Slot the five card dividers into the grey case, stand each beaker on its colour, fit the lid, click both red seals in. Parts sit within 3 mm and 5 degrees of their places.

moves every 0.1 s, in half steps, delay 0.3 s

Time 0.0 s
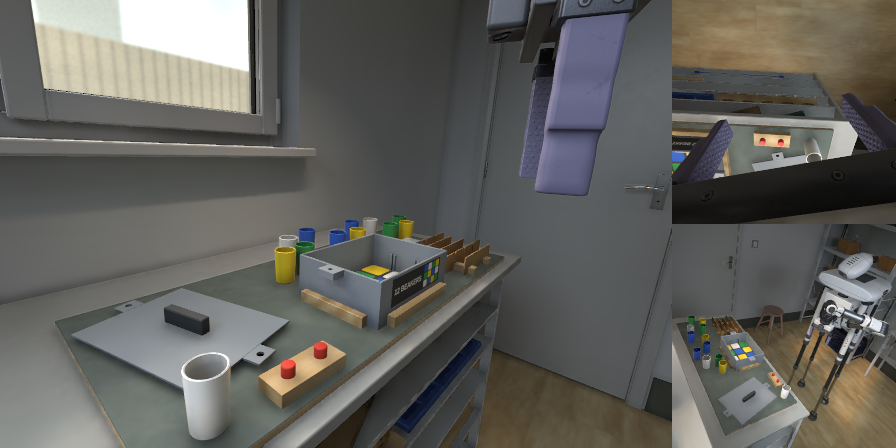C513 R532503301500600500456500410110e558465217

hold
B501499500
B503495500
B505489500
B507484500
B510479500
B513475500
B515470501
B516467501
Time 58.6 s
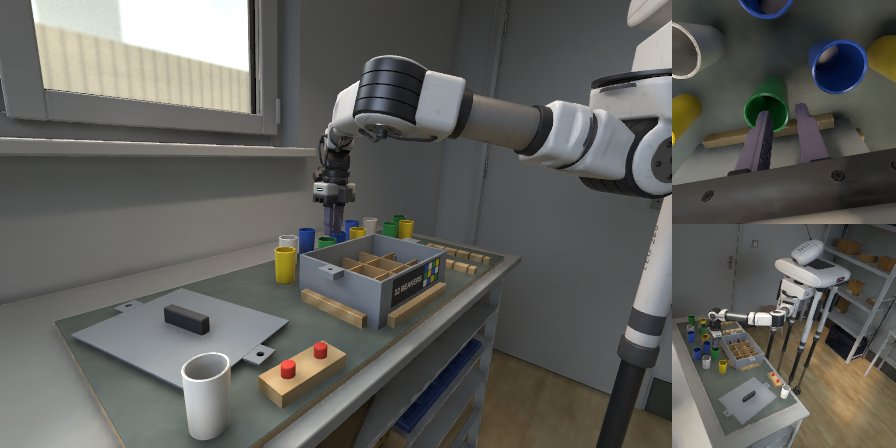C513 R499554455498600497567503574024e516481369

R500514500
Re499508498
hold
hold
hold
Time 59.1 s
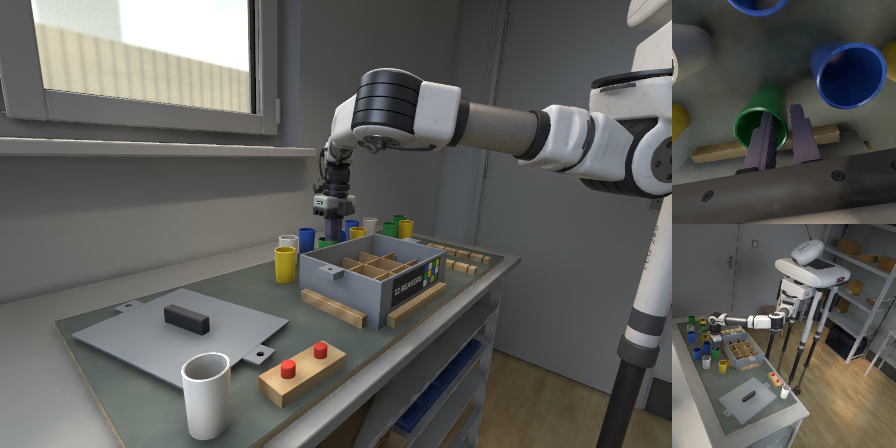C513 R499562455498600498567503574008e515485369

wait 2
R500486500
R500468497
R502442493
R504420486
R506410471
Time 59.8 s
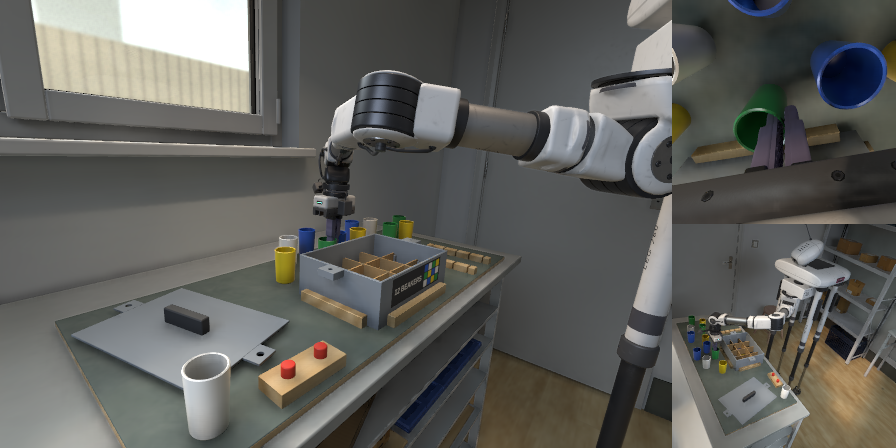C513 R499561455498600498567503574005e515485369

R511410451
R515424432
R519444415499500498500
R520468404
R523486398
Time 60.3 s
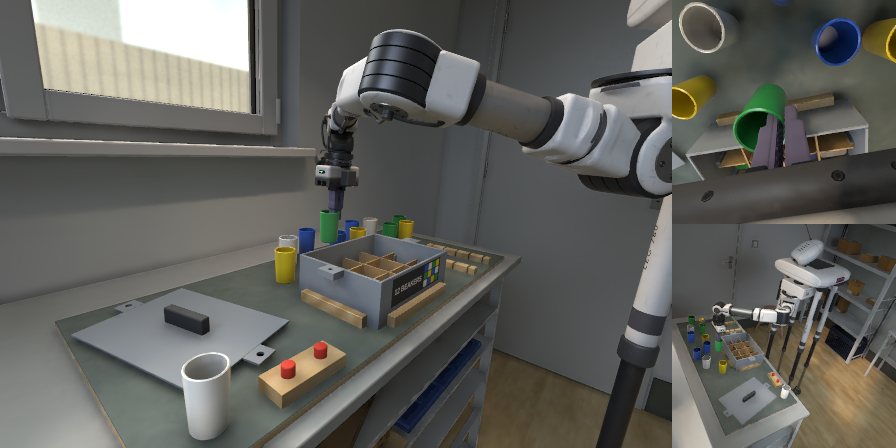C513 R500540449497600498567503574005e518474361

R523498395e535498400
R523504395e540504402
R521510402
R519516412
R514520440
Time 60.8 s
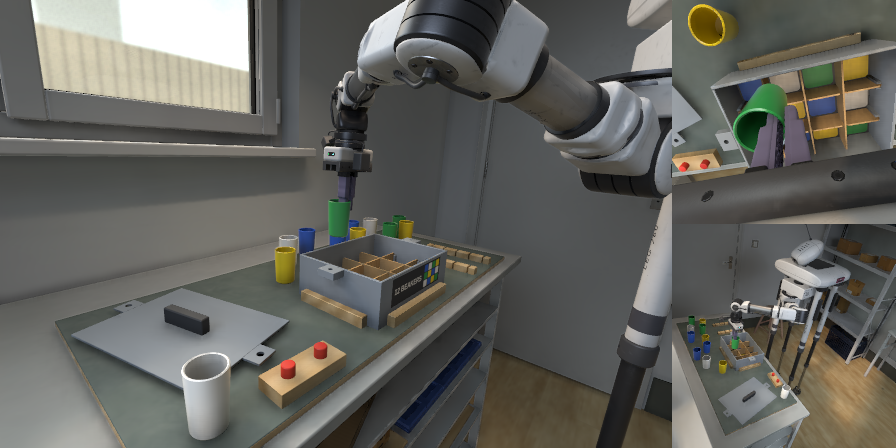C513 R506532423498600498567503574005e526468336

R507520468
R502512487
hold
hold
hold
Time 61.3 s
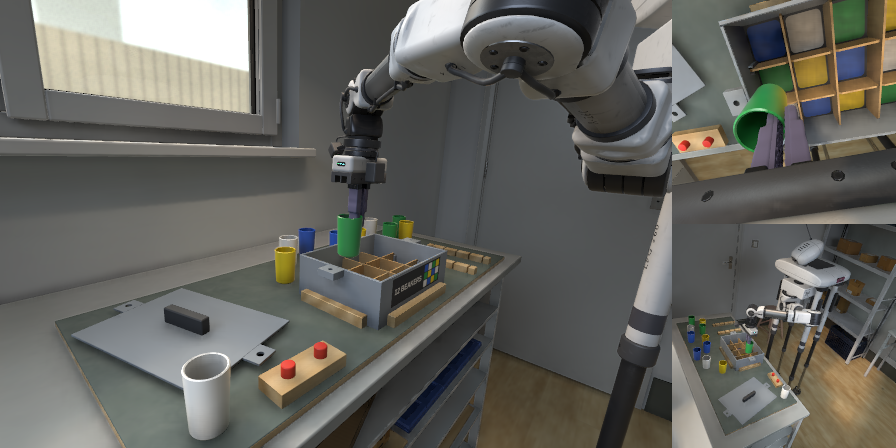C513 R510536404498600498567503574005e535470318

R500514503
R501534504
R501564502
R501584502
R501582502
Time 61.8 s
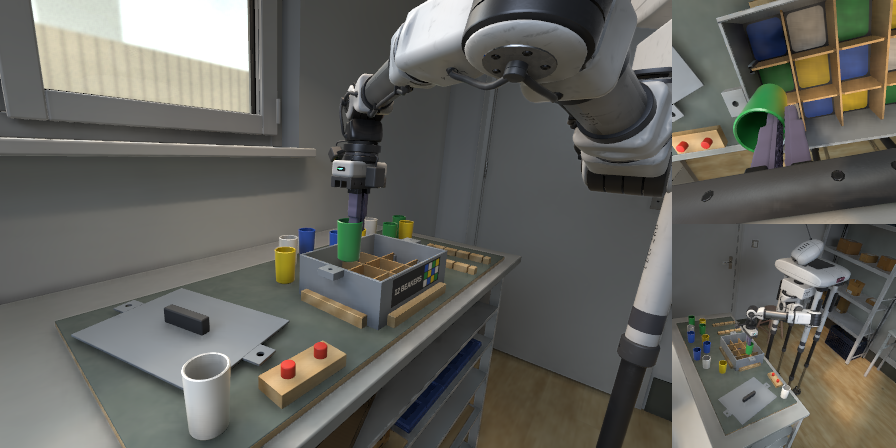C513 R510539404498600497567503574005e535471318

R500566500
R500544500
R500530500500500500511
R500516500
hold
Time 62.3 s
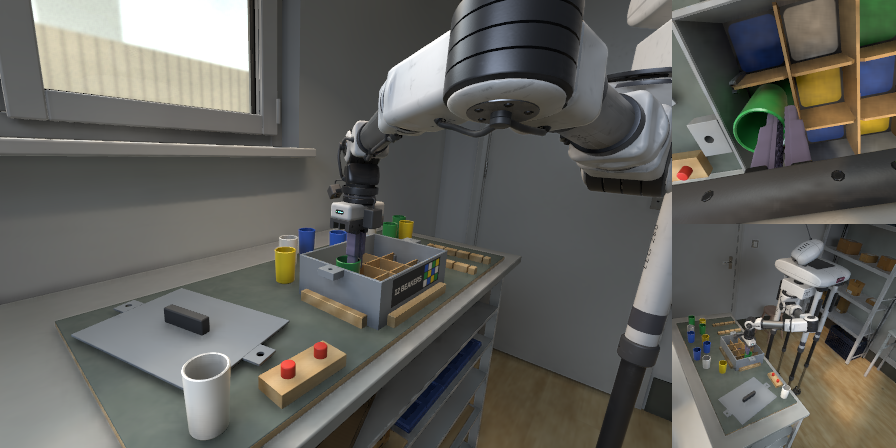C513 R510558404498600497567503574005e531480319

R500504500500500500500
hold
hold
hold
hold
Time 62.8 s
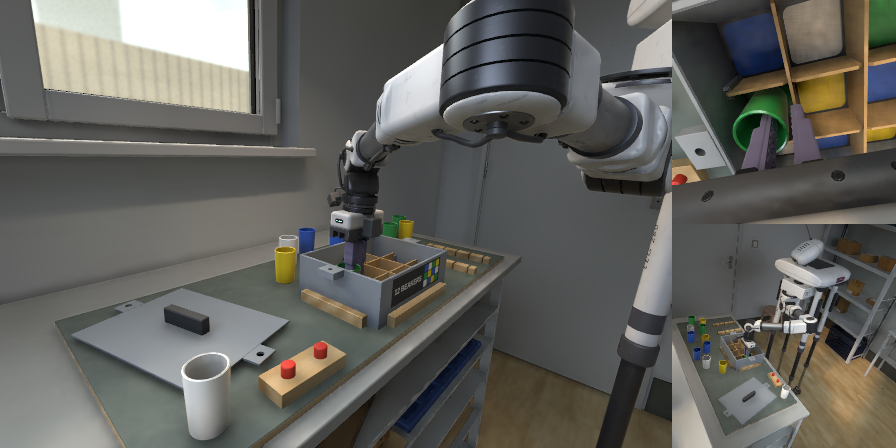C513 R510561404498600497567503574016e531482319

R500488500
R500470500
R500446500
R494430502500500500508
R476438518
R454458535
R434486552
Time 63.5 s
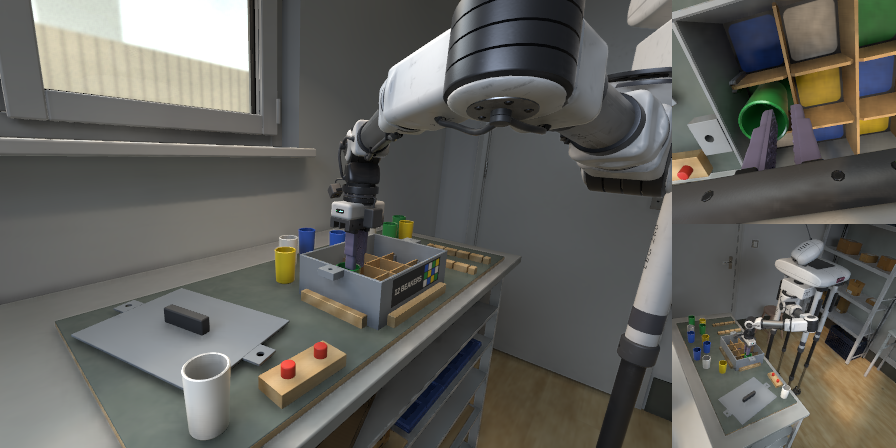C513 R510554404498600497567503574016e532478319

R421506561
R416516565
R416518565e460530579
R421518561e466532577
R430518553
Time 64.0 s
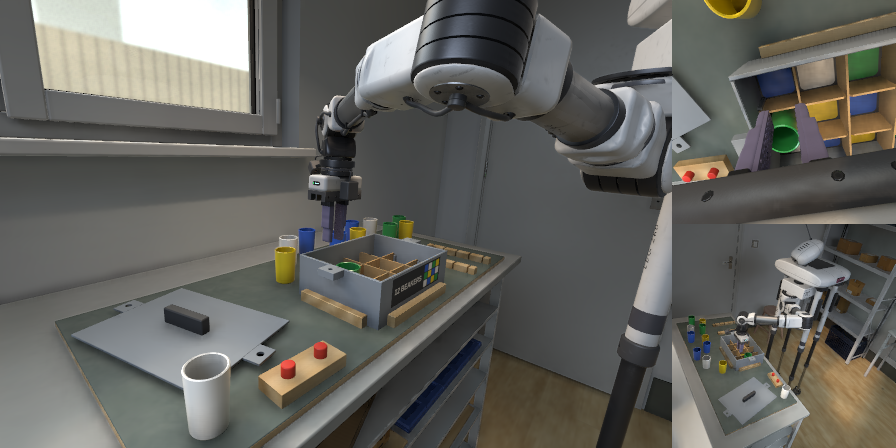C513 R497546414498600497567503574024e526476331

R448516537
R469514522
R485508510
hold
hold
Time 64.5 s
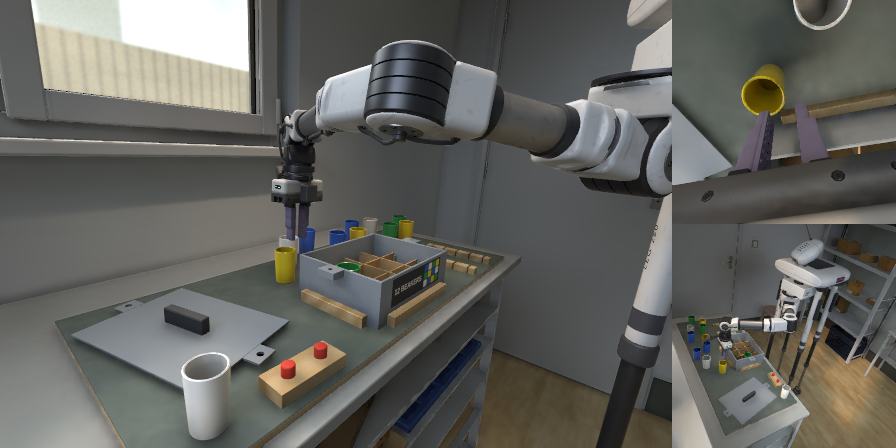C513 R477550429499600497567503574024e518483350

hold
R500510500
R502522499
R502536499
R500544500
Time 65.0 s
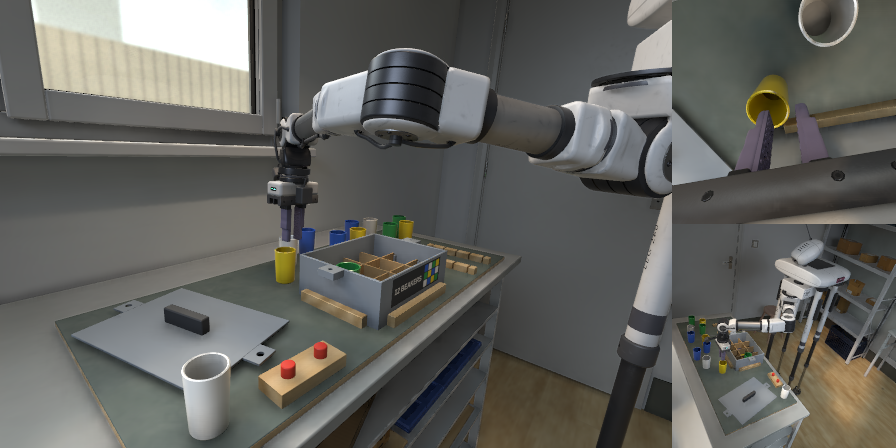C513 R475551431498600497567503574024e517484351

R501538502
R500526500500500500476
R500514500
R500506500
hold
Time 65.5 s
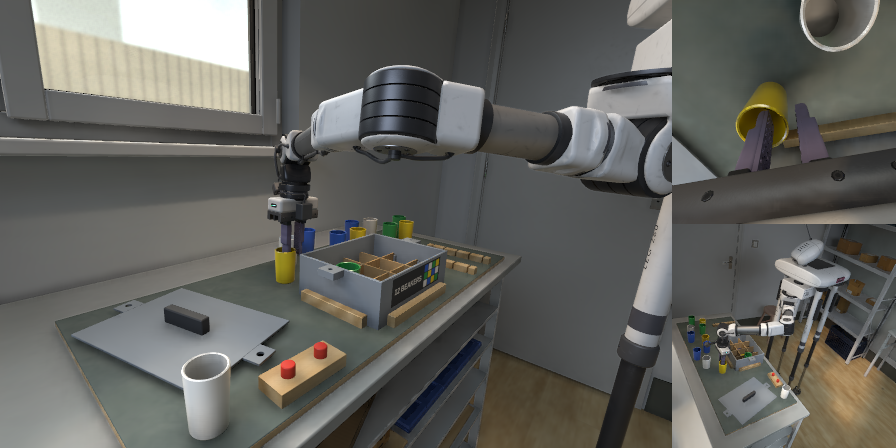C513 R476560431498600497567503574024e517488352

hold
hold
hold
hold
hold
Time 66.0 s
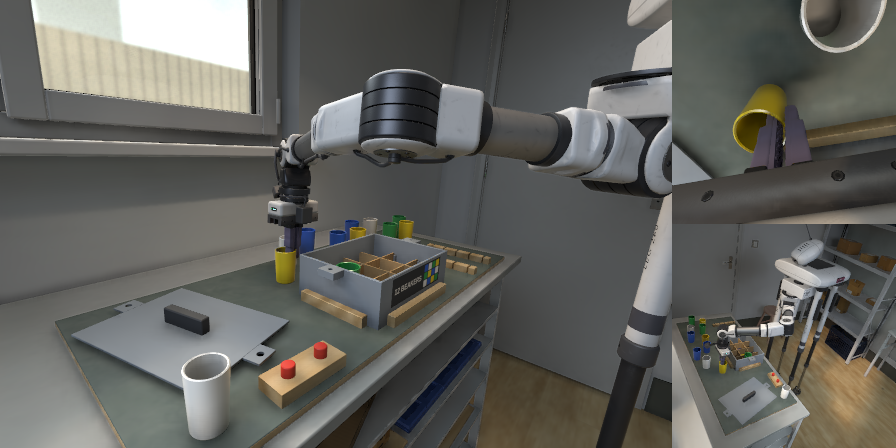C513 R476562430498600497567503574005e516489352

R500488500
R502472499
R504448499
R510428496
R523414493
R536414487
R555424481
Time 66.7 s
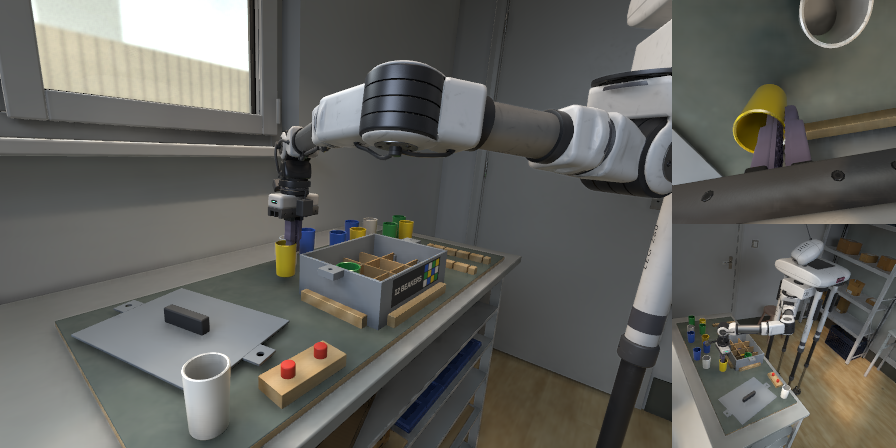C513 R476556430498600498567503574005e517486351

R573442477
R586466473
R593486470
R594500468
R594506468
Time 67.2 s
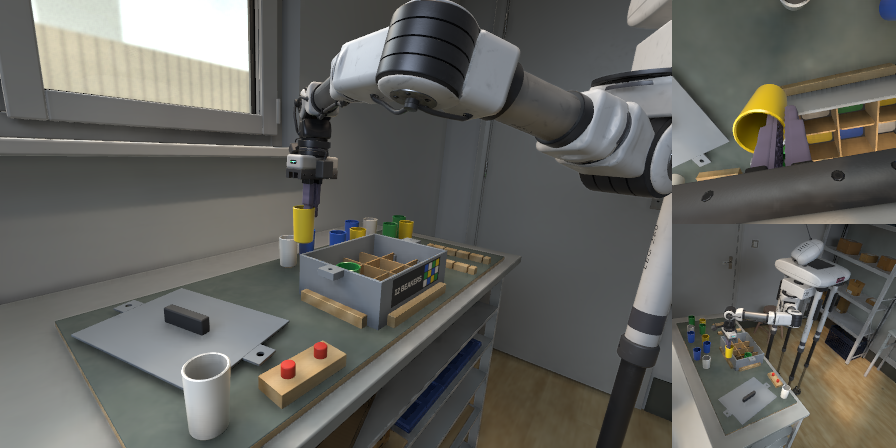C513 R488535426497600498567504574005e522473343

R589510471
R577510476
R552512484
R529512491
R513508497
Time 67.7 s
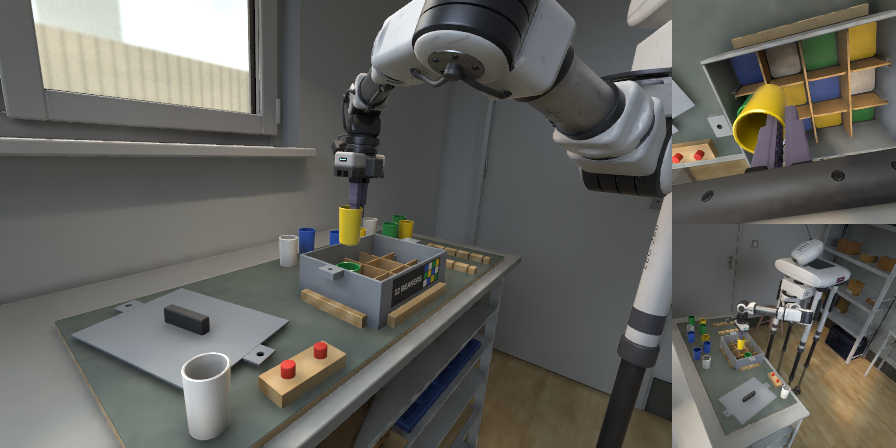C513 R513534418497600497567504574005e528468330

hold
hold
hold
R498514501
R500534503
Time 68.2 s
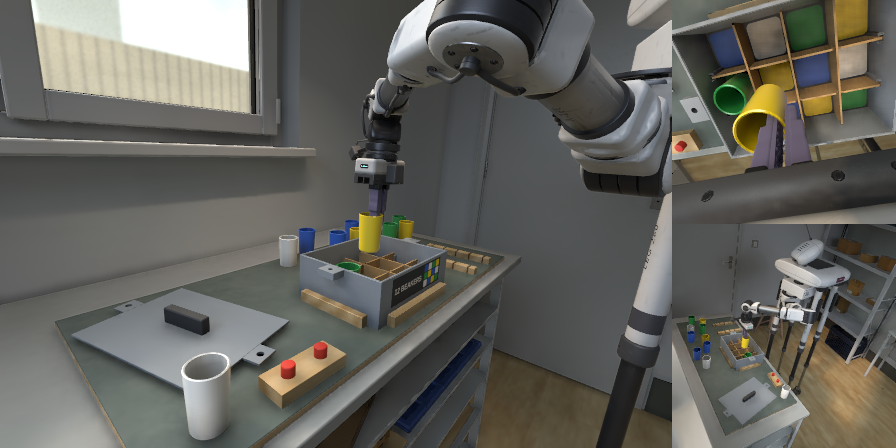C513 R521537415498600497567503574005e530468327

R500562503e485534505
R498584501
R500582500
R503566500
R503546500
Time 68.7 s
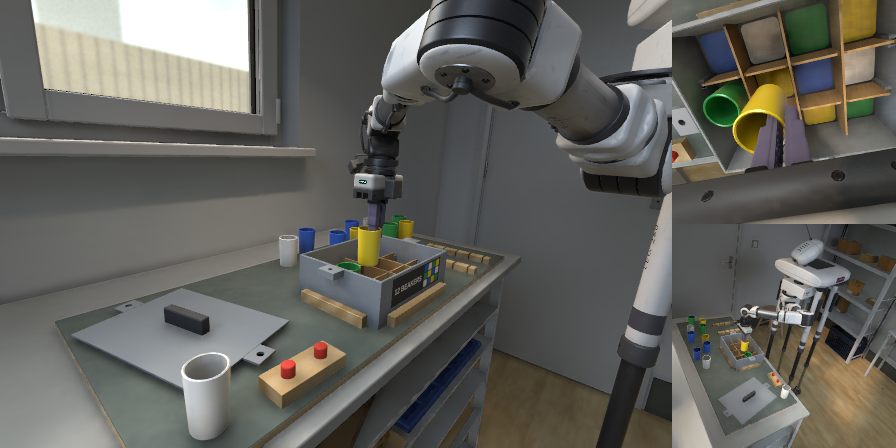C513 R521547416498600497567503574005e528472328

R500530500500500500511
R499516498
hold
R500504500
hold
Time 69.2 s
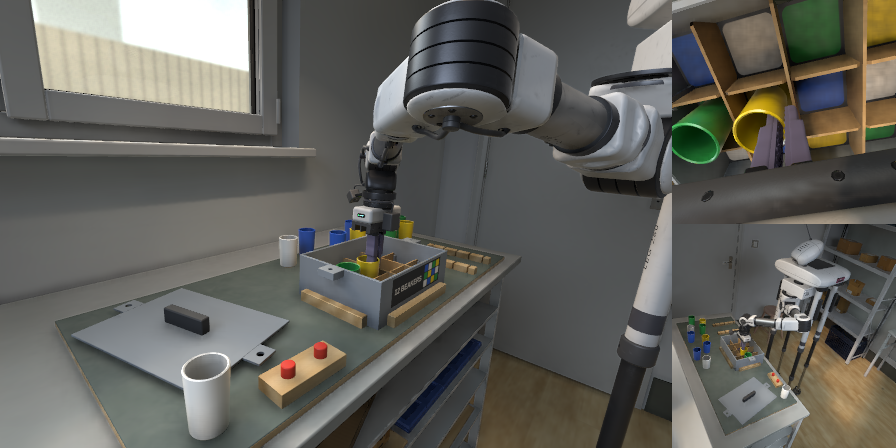C513 R521561416498600497567503574005e525480329

hold
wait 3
R500486500
R500470500
R498446501
R497430505500500500508
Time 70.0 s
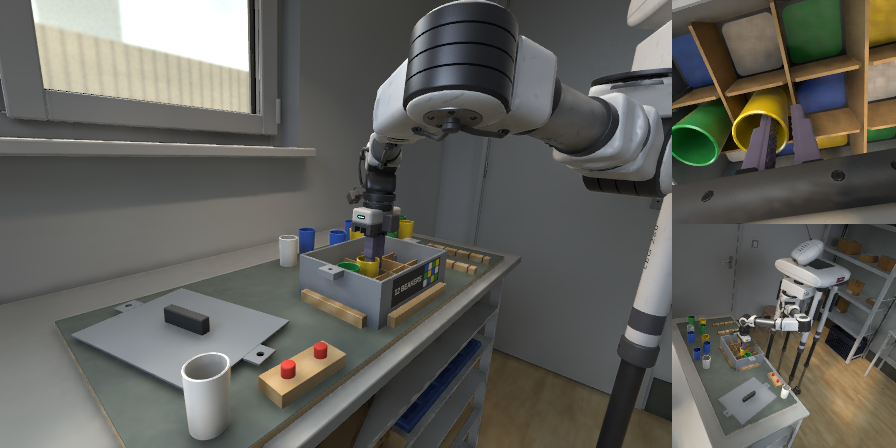C513 R521561416498600497567503574016e525480329

R488436529
R478458557502500499500
R468484579503500497500
R461502592503500497500
R459510599503500497500
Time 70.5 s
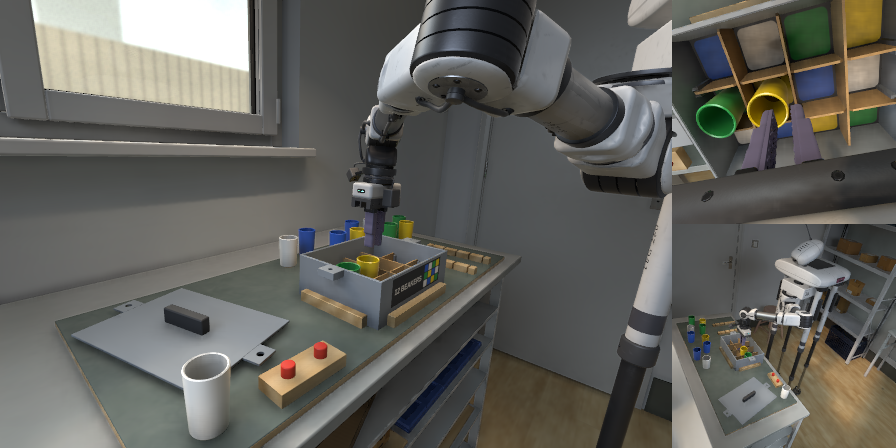C513 R520547418498600498567503574016e526473331

R457512600503500497500
R457514600504500499500
R458514598504500499500
R461514592504500499500
R466516583504500499500
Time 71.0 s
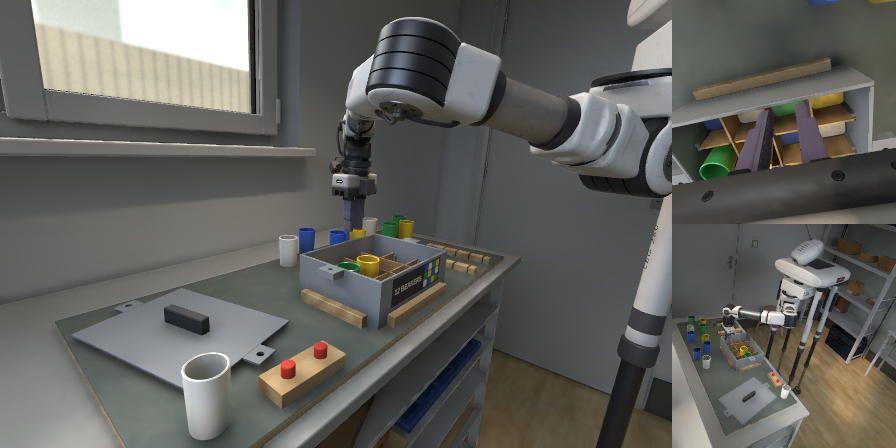C513 R510546443501600500567499574024e518477353

R475514559
R483512536
R492506515
R497502505502500499500
hold
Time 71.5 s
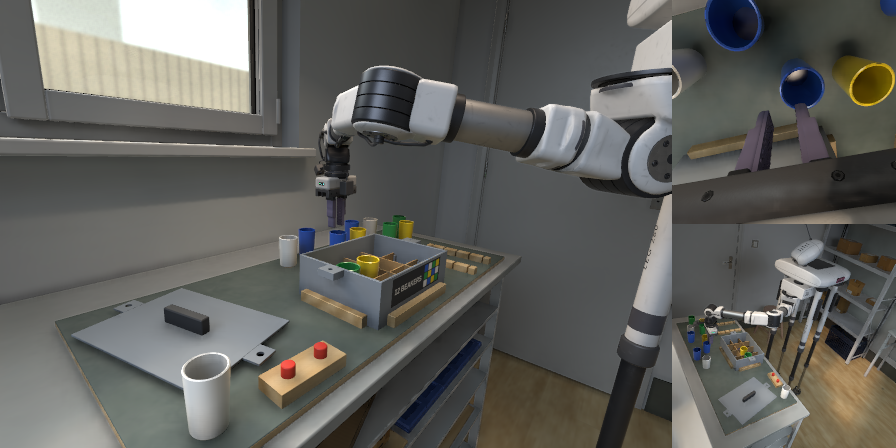C513 R501550466503600502567496574024e516483375

hold
R500510497
R500522497
R499536498
R499544498
